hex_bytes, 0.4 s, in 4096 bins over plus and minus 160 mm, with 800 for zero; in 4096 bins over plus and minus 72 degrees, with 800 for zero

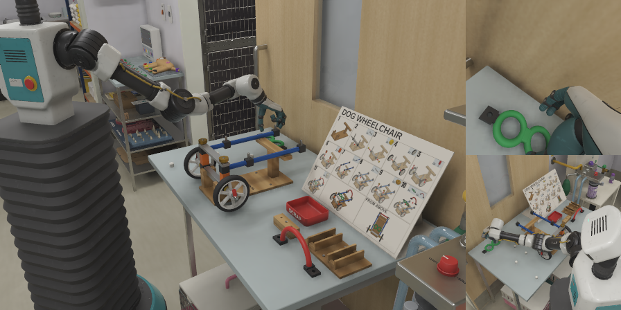R 122 661 1691, -1 100 -1, 90 1 44, 65, tips 15 7 124, 23 86 126, 6 87 125, -10 40 66, -21 39 60. Base. Camera 734, -2 42 91, 100 5 0

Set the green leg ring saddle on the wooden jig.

7E28328547FC80A7D353B800800800800800800800800800800800800800800800800800800
